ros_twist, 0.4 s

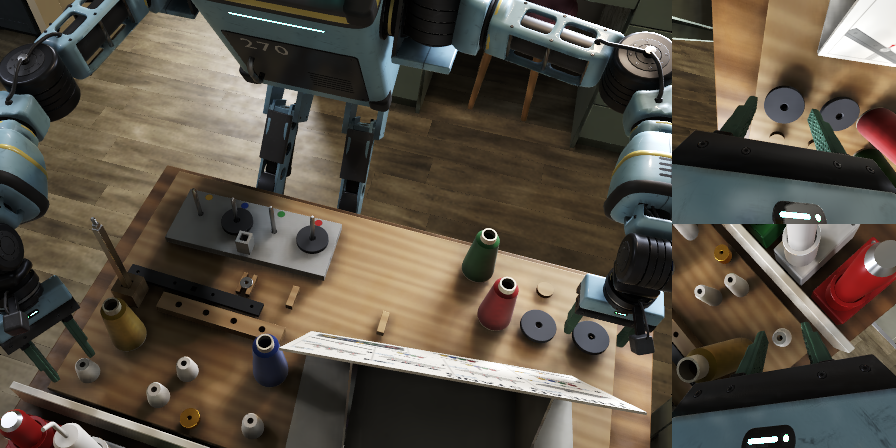R 739 -136 77, 25 43 -86, 86 -51 0, 48. L 435 626 46, 1 -1 -100, 2 -100 1, 72. Base. Camera 985 360 966, -56 -17 -81, -30 95 0

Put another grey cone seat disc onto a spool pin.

right_twist: {linear: {x: 0.000, y: 0.000, z: 0.000}, angular: {x: 0.00, y: 0.00, z: 0.00}}
right_gripper: {position: 0.048}
left_twist: {linear: {x: 0.000, y: 0.001, z: -0.032}, angular: {x: 0.00, y: 0.00, z: 0.00}}
left_gripper: {position: 0.072}
cmd_vel: {linear: {x: 0.000, y: 0.000}, angular: {z: 0.000}}
